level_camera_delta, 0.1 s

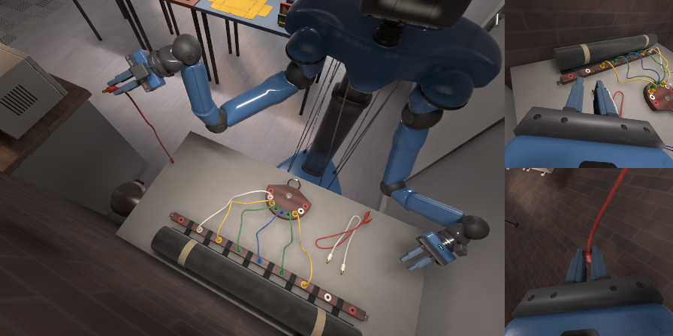R -381 472 475, -92 27 -30, 40 70 -59, 14. L 510 838 43, -79 43 -45, -49 1 87, 22. Base. Camera 1080, -1 90 43, 100 1 0

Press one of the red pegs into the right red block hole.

R514541467509500498486 L500500499 B500500500
